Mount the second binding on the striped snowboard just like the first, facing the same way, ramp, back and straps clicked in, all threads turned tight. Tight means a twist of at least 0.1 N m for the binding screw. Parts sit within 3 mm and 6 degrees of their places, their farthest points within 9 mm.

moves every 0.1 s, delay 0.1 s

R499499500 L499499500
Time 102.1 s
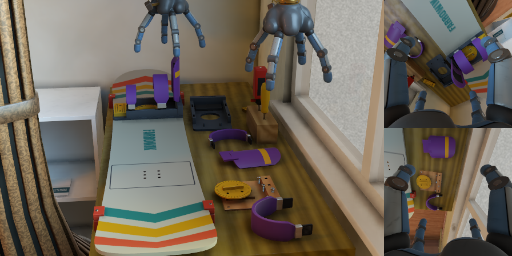C523 R562603594505600504585498448195t500390679i609500679m500609679r391500679e475539654 L481610694502600496403501477195t500610679i610500679m500390679r390500679e386550743

B501498496
B503494486
B505488473
B507482460
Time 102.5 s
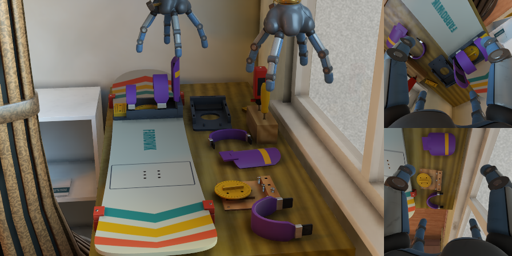C523 R562603585505600503583497444195t500390679i609500679m500609679r391500679e479539648 L486610690502600495402501482195t500610679i610500679m500390679r390500679e394550741

B509477449
L501500496 B510473440
B511471433
B512469429
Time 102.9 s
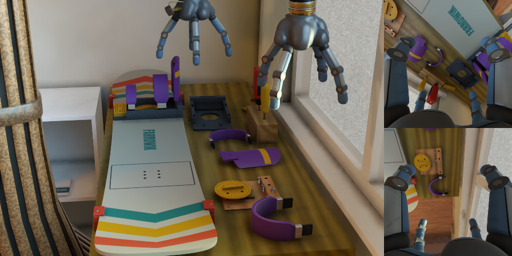C523 R563603545505600502572498430195t500390679i609500679m500609679r391500679e492539623 L507610662501600496400501500195t500610679i610500679m500390679r390500679e425550729

B512468428
B511469429
B511471432
B510473439
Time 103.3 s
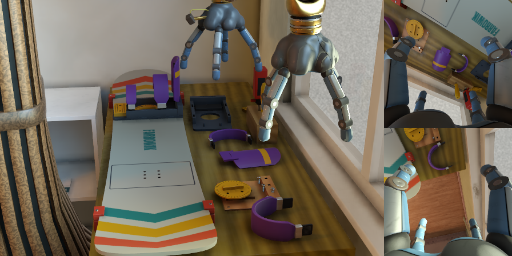C523 R553603498506600502555498416195t500390679i609500679m500609679r391500679e501539590 L523610624500600496402500521195t500610679i610500679m500390679r390500679e459550708

B509477448
B507482459
B505488471
B503494485
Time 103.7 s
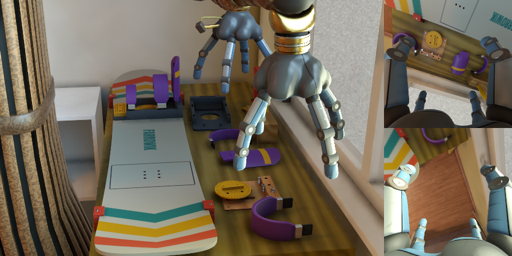C523 R543604471506600501543499410195t500390679i609500679m500609679r391500679e503539569 L530610600499600496406500534195t500610679i610500679m500390679r390500679e476550693

hold
hold
hold
hold
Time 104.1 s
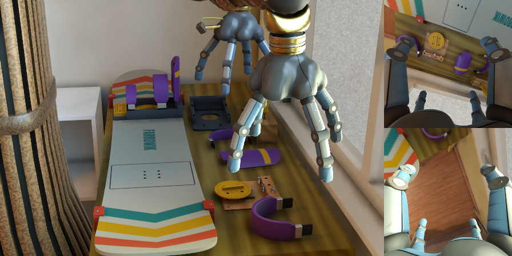C523 R542603471506600500543498410195t500390679i609500679m500609679r391500679e503539568 L530610600499600496406501535195t500610679i610500679m500390679r390500679e477550692

hold
hold
hold
hold
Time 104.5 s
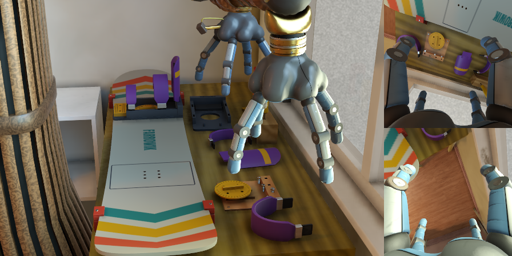C523 R542603470506600501543498410195t500390679i609500679m500609679r391500679e503539568 L530610599499600496406501535195t500610679i610500679m500390679r390500679e477550691

hold
hold
R499503501e501504499 L499504501e502504499
R499511500e501511499 L499511500e502511499
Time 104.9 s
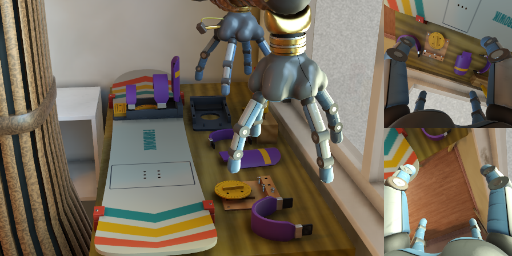C523 R542604471506600501543498410195t500390679i609500679m500609679r391500679e503540568 L530611599499600496406501535195t500610679i610500679m500390679r390500679e477551692

R499519500e501518499 L499518500e501518499
R499524500e500521499 L499524500e500521499
R499524501e499522499 L499525501e500521499
R498521501e500520500 L499522501e501520500
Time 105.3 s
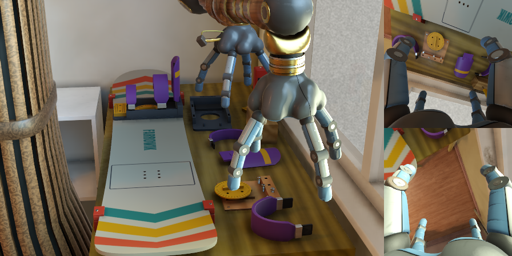C523 R542616470506600501543498410195t500390679i609500679m500609679r391500679e502549568 L530622599499600496406501535195t500610679i610500679m500390679r390500679e477560691

R498519501e501520500 L498519501e501519500
R499517501e501519500 L498518501e502519500
R499518501e501519499 L499518501e502519499
R499517500e502519499 L499517500e502519499
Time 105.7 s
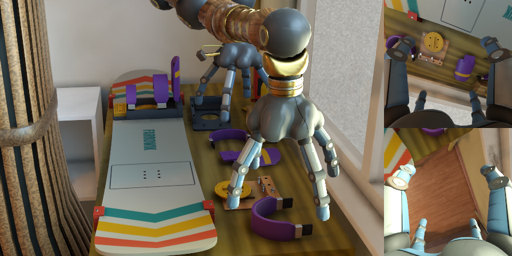C523 R542624471506600501543498410195t500390679i609500679m500609679r391500679e502558568 L530631599499600496406501535195t500610679i610500679m500390679r390500679e477568691

R499512500e503517500 L499512500e504517500
hold
L499500501
hold
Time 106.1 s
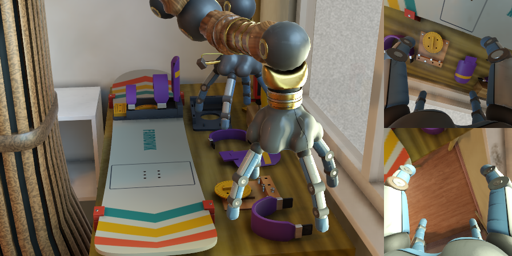C523 R542626470506600501543498410195t500390679i609500679m500609679r391500679e503562568 L530633599499600496406501535195t500610679i610500679m500390679r390500679e478573692

hold
hold
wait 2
R499498500
R500497500499501500500e498503498
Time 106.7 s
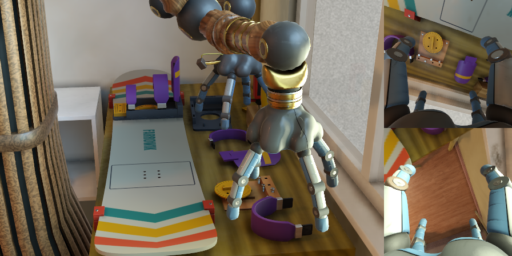C523 R542626470506600501543498410195t500390679i609500679m500609679r391500679e503562568 L530633599499600496406501535195t500610679i610500679m500390679r390500679e477573692

R501496500499502499500e495505498
R502496500e495505497
R503495500499502499500e494506497
R503494500499502499500e493508496
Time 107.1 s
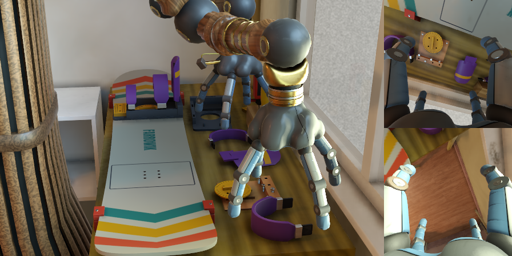C523 R543625470507600499541497409195t500390679i609500679m500609679r391500679e500565567 L530633599499600496406501535195t500610679i610500679m500390679r390500679e477573692

R504493501499502499500e492509496
R504493501498503498500e490510495
R505492501498503498500e488510495
R504492501498502498500e488511493
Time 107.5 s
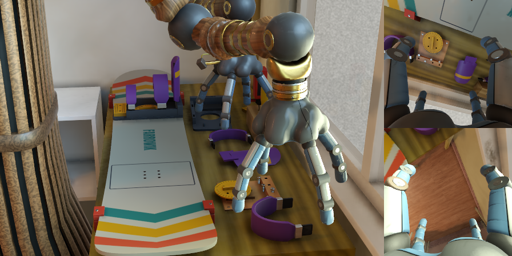C523 R546622470508600496537494407195t500390679i609500679m500609679r391500679e496569565 L530633599499600496406501535195t500610679i610500679m500390679r390500679e477573692

R504491500497502498500e487512492
R504491498497502498500e485513490
R504491496496502498500e484513488
R502492494495502497500e483514487
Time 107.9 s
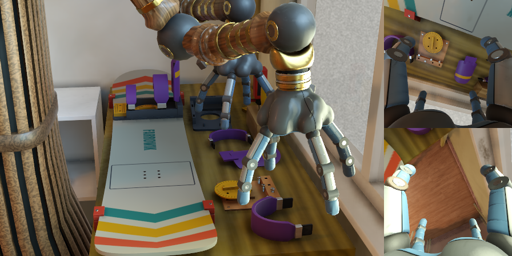C523 R548618469510599491533488406195t500390679i609500679m500609679r391500679e489575561 L530633599499600496406501535195t500610679i610500679m500390679r390500679e477573692

R502491492494501497500e482514487
R501490489493501497500e481513485
R501490487492500496500e480513484
R500491488492499496500e478514483
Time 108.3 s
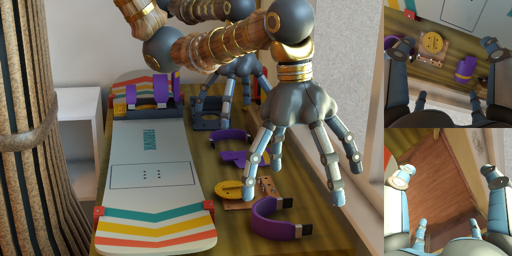C523 R549615464513597481531478407195t500390679i609500679m500609679r391500679e479581555 L530633599499600496406501535195t500610679i610500679m500390679r390500679e477573692

R500491490492499496500e476514482
R500492492492499496500e475513482
R500494495492498496500e474512483
R499495498492498496500e472511483
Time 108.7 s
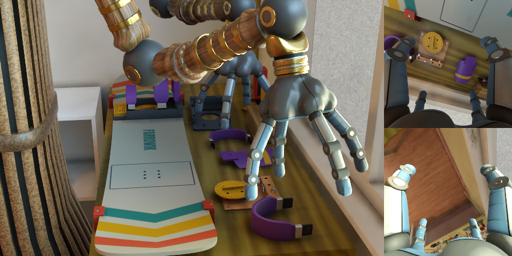C523 R550611459518593468531463412195t500390679i609500679m500609679r391500679e468587548 L530633599499600496406501535195t500610679i610500679m500390679r390500679e477573692

R499497501493497496500e470511482
R498498502494496496500e470510482
R496500504494496496500
R496501506494495496500e467507484
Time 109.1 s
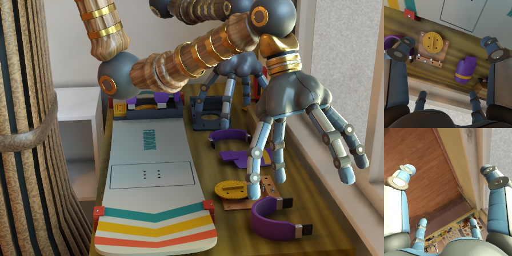C523 R550610459524588459533453418195t500390679i609500679m500609679r391500679e453592541 L530633599499600496406501535195t500610679i610500679m500390679r390500679e477573692

R495502508495494496500e467505483
R493504509495494496500
R492506512496494497500
R490508515497494497500e466502488
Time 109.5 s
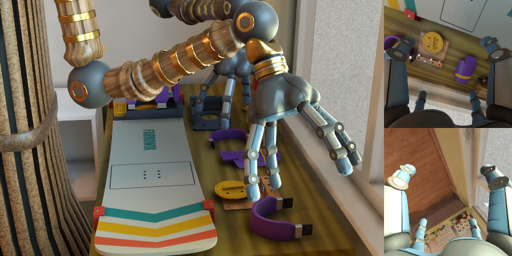C523 R548612463532583455537445425195t500390679i609500679m500609679r391500679e437594534 L530633599499600496406501535195t500610679i610500679m500390679r390500679e477573691

R489510518498494497500e465501490
R487512521500493497500e465499492
R486513525501493498500e465497493
R484515527501494498500e465496494
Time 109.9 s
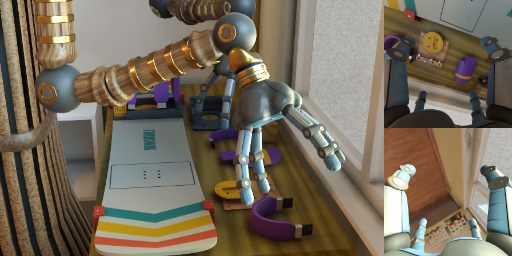C523 R544617471539581456542442430195t500390679i609500679m500609679r391500679e420593531 L530633599499600496406501535195t500610679i610500679m500390679r390500679e478573691

R482515528502494498500e466496495
R480515530503494498500e467495496
R480515532504494499500e468493497
R478515532505495499500e469492499
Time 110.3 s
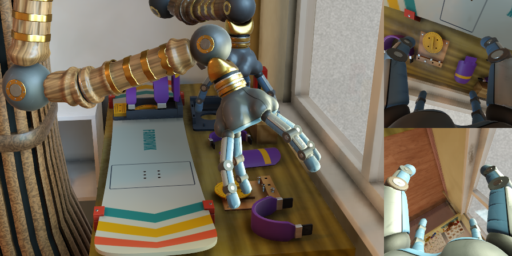C523 R536625487545581463547443432195t500390679i609500679m500609679r391500679e404591530 L530633599499600496406501535195t500610679i610500679m500390679r390500679e478573691

R477514532506496499500e470492500
R477514533506496500500e472491500
R477513533506496500500e473490501
R477511533507496500500e474490502
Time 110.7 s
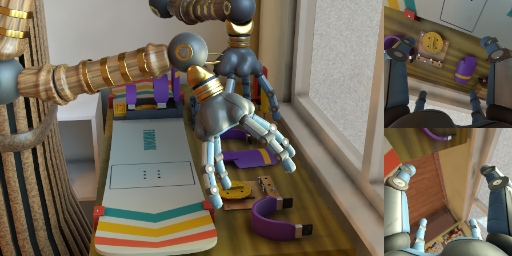C523 R527631502548583473550448430195t500390679i609500679m500609679r391500679e390586531 L530633599499600496406501535195t500610679i610500679m500390679r390500679e478573691

R476510532507497500500e475491503
R477509531507497500500e477491503
R478508529507498500500e479491503
R479506527506498500500e481490503
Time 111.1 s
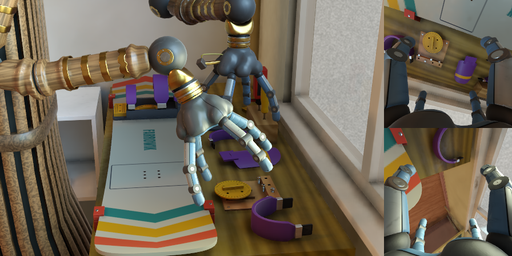C523 R518636517550585483552455427195t500390679i609500679m500609679r391500679e379582532 L530633599499600496406501535195t500610679i610500679m500390679r390500679e478573691

R481505526506498500500e483491503
R482503524506499500500e485492503
R484503522505499501500e487493503
R486502520505499501500e489493503
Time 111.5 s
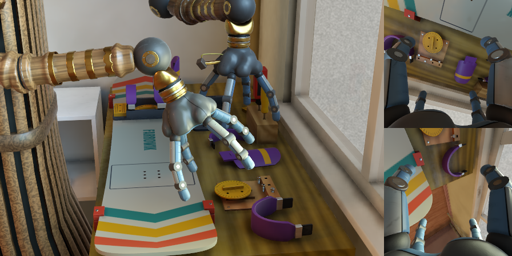C523 R511638528550586491554461425195t500390679i609500679m500609679r391500679e372578534 L530633599499600496406501535195t500610679i610500679m500390679r390500679e478573691

R487501516504500500500e490494503
R489501514504500500500e491495502
R491500511503499500500e494496501
R494500508502499500500
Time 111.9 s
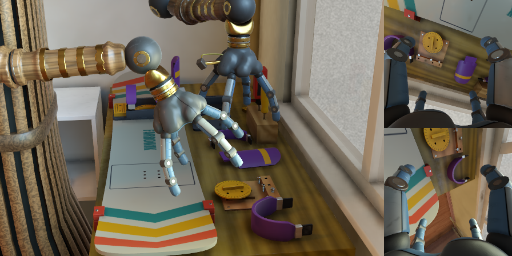C523 R507638535550587496554466423195t500390679i609500679m500609679r391500679e367575536 L530633599499600496406501535195t500610679i610500679m500390679r390500679e478573691

R495500505
R497500502501500500500
hold
hold
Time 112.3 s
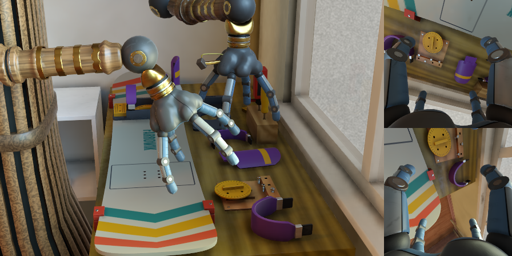C523 R506638536550587498554467423195t500390679i609500679m500609679r391500679e366574536 L530633599499600496406501535195t500610679i610500679m500390679r390500679e478573691

hold
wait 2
R498499500
hold
hold
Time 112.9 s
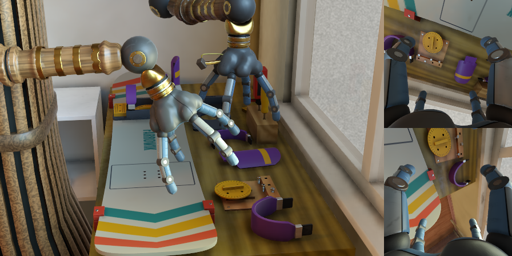C523 R506638536550587498554467423195t500390679i609500679m500609679r391500679e366574536 L530633599499600496406501535195t500610679i610500679m500390679r390500679e478573691

hold
L499499500
L500498499
L502496497499500499500
L504494495497501498500e497503496
L506491493496501498500e495505494
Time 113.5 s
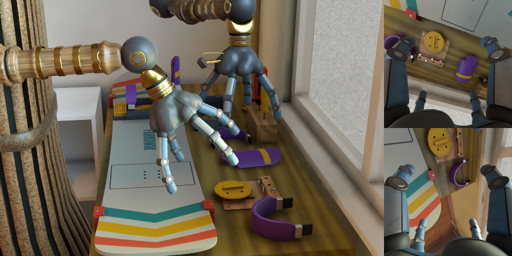C523 R506638536550587498554467423195t500390679i609500679m500609679r391500679e366574536 L531632598500600494406503535195t500610679i610500679m500390679r390500679e477573691

L509488491496501497500e496505493
L511486489495502496500e496505491
L513484489494502495500e495506491
L515482490494501494500e494507490
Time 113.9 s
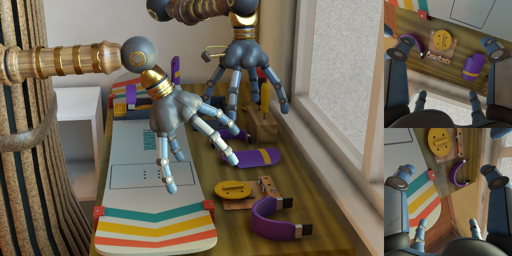C523 R506638536550587498554467423195t500390679i609500679m500609679r391500679e366574536 L536626593505599486408510537195t500610679i610500679m500390679r390500679e475576687

L516480490494501494500e492508488
L518478491493501493500e491508487
L519477494493501493500e489509487
L520477498493501492500e488510486
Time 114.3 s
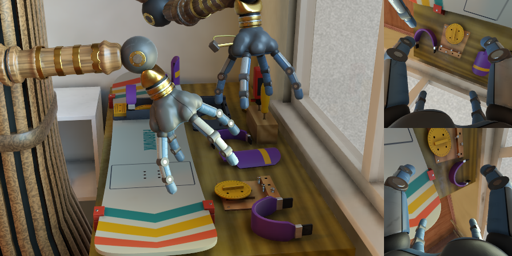C523 R506638536550587498554467423195t500390679i609500679m500609679r391500679e366574536 L545616588513596476410522537195t500610679i610500679m500390679r390500679e472579682

L521478501493500491500e486511485
L521478505494499491500e484511485
L520479510494499491500e483510484
L520481515495498491500e482510484
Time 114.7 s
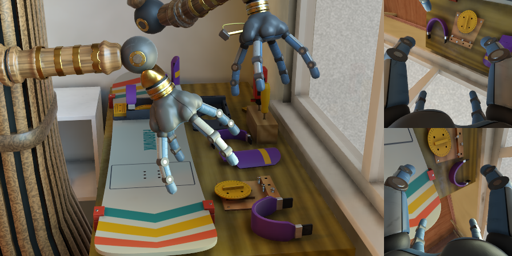C523 R506638536550587498554467423195t500390679i609500679m500609679r391500679e366574536 L556606590526590465413538533195t500610679i610500679m500390679r390500679e465584676

L519484521496497491500e481510484
L517487526498497491500e480510485
R499499501 L515490531499496491500e478510485
L512494536500496492500e477509485
